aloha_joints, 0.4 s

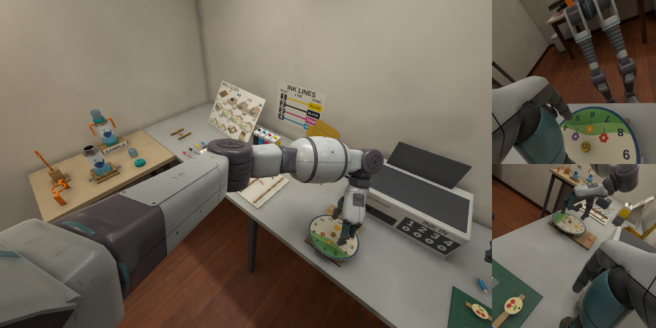R joints 95 65 -102 63 136 -75 -92, 654 -558 137, -11 4 -99, 18 98 2, 27, tips 22 25 153, 22 90 155, 9 54 93. L joints 85 5 -88 62 106 -96 -107, 627 -122 87, -1 6 -100, 97 25 0, 54, tips 22 -8 153, 21 -109 154, 9 -55 93. Torso joints 532. Base. Camera 151 33 717, 69 29 -66, 39 -92 0
[1.487, 0.095, -1.531, 1.083, 1.857, -1.678, -1.872, 0.45, 0.022, -0.008, 0.153, 0.021, -0.109, 0.154, 0.009, -0.055, 0.093, 1.664, 1.131, -1.772, 1.097, 2.369, -1.314, -1.613, 0.23, 0.022, 0.025, 0.153, 0.022, 0.090, 0.155, 0.009, 0.054, 0.093, 0.532, 0.000, 0.000, 0.000]

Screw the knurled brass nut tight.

[1.437, 0.234, -1.453, 1.252, 1.855, -1.421, -1.532, 0.48, 0.021, -0.005, 0.153, 0.021, -0.110, 0.155, 0.009, -0.055, 0.093, 1.662, 1.130, -1.772, 1.094, 2.370, -1.315, -1.615, 0.23, 0.022, 0.025, 0.153, 0.022, 0.090, 0.155, 0.009, 0.054, 0.093, 0.533, 0.000, 0.000, 0.000]
